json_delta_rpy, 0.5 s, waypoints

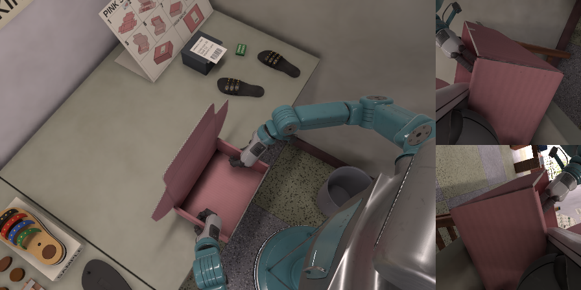R 476 -125 825, 55 6 -83, -6 100 3, 4, tips 15 35 124, 21 54 125, 5 54 125. L 459 122 824, 57 4 -82, -7 100 1, 7, tips 15 -35 124, 21 -57 124, 5 -58 125. Base. Camera 318 219 1818, 22 -32 -92, -85 -53 -1

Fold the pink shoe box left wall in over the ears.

{"right": {"position": {"x": -1.8, "y": 0.2, "z": -13.7}, "rotation": {"roll": -2.1, "pitch": -2.5, "yaw": -1.0}, "grip": 0.01, "thumb": {"thumb_x": -0.1, "thumb_y": 6.6, "thumb_z": -1.8}, "index": {"index_x": -0.4, "index_y": -3.8, "index_z": -0.9}, "middle": {"middle_x": 0.0, "middle_y": -3.0, "middle_z": -1.0}}, "left": {"position": {"x": 0.2, "y": 0.1, "z": -1.4}, "rotation": {"roll": 0.0, "pitch": -0.2, "yaw": -0.1}, "grip": 0.00, "thumb": {"thumb_x": 1.2, "thumb_y": -3.4, "thumb_z": -0.9}, "index": {"index_x": 0.0, "index_y": 2.0, "index_z": -1.0}, "middle": {"middle_x": 0.0, "middle_y": 0.4, "middle_z": -0.1}}}
